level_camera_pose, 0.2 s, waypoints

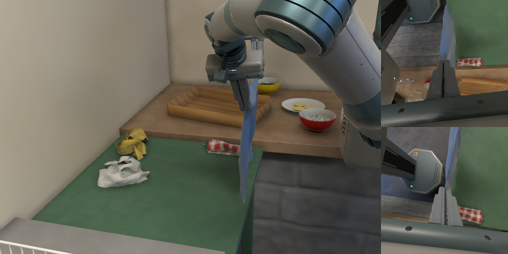R 206 349 1220, 1 95 -32, -96 11 28, 2. L 127 350 950, 24 86 46, -95 12 28, 2. Base. Camera 694, -2 39 92, 100 4 0
R551587555501595468404511528002 L532588487524586546405512528002 B500500500

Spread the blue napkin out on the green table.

R555602554504594467405513527000 L536602484526586544405514528000
